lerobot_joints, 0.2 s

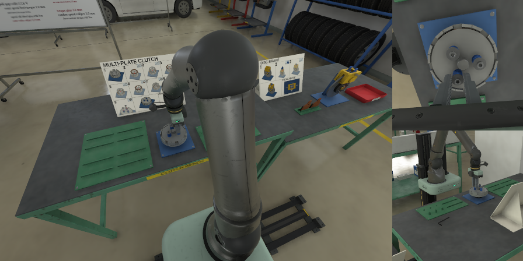R joints -9 18 -4 113 2 50 -81, 487 45 90, 0 0 -100, 100 -7 0, 20. Torso joints 469. Base. Camera 6 124 626, 62 -22 -75, -34 -94 0
{"j1.pos": -8.8, "j2.pos": 17.6, "j3.pos": -3.6, "j4.pos": 112.8, "j5.pos": 1.6, "j6.pos": 49.8, "j7.pos": -81.4, "grip.pos": 18, "t1.pos": 469.1, "forward.pos": 0.0, "left.pos": 0.0, "turn_left.pos": 0.0}

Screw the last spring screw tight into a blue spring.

{"j1.pos": -12.7, "j2.pos": 17.9, "j3.pos": -7.9, "j4.pos": 112.6, "j5.pos": 2.9, "j6.pos": 50.1, "j7.pos": -57.2, "grip.pos": 0, "t1.pos": 469.1, "forward.pos": 0.0, "left.pos": 0.2, "turn_left.pos": 0.0}
